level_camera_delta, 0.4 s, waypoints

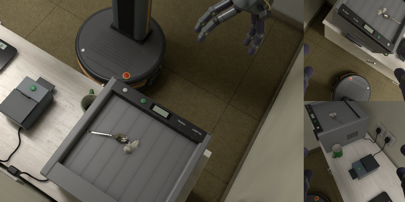R -437 744 678, 38 61 -69, -86 -3 -51, 151, tips 22 -87 176, 22 87 176, -22 87 176, -22 -87 176. L 262 777 515, -31 88 -35, -95 -32 2, 149, tips 22 84 176, 22 -84 176, -22 -84 176, -22 84 176. Camera 1273, 6 92 38, 100 -6 0

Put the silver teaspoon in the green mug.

R500500500 L461524478489528498468t500486500i500520500m500520500r500480500
